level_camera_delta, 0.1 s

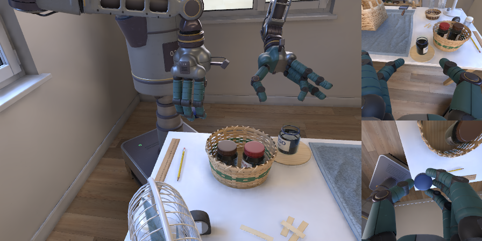R 18 475 838, 1 100 -1, -36 0 -93, 58, tips 0 -39 232, 37 24 234, 0 47 235, -37 22 235. L 361 493 925, -9 48 -88, -99 0 10, 115, tips 0 73 232, 37 -160 210, 0 -70 235, -37 -164 207. Camera 632, -4 53 85, 100 8 0

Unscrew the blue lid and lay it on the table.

R490550504501505501496t500501500i500501500m500497499r500501500 L502487520511501500501t500500500i500494495m500500500r500500500
